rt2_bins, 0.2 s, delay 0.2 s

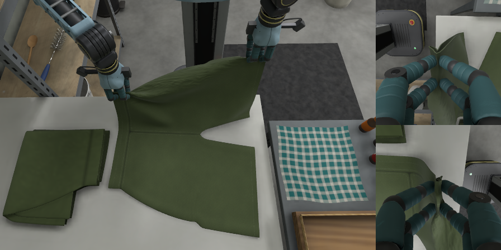R 437 -328 139, 0 1 -100, -100 1 0, 2, tips 18 -10 131, 19 8 132, -19 7 132, -19 -10 132. L 380 82 233, -1 0 -100, 100 0 -1, 0, tips 18 7 132, 19 -9 132, -19 -8 132, -19 9 132. Base. Camera 845 -123 790, -41 0 -91, 2 100 0

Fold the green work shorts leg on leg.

0 139 127 131 130 134 128 255 128 128 128 128 128 128 128 128 128 128 128 128 148 127 133 128 128 128 255 128 128 128 128 128 128 128 128 128 128 128 128 128 128 128
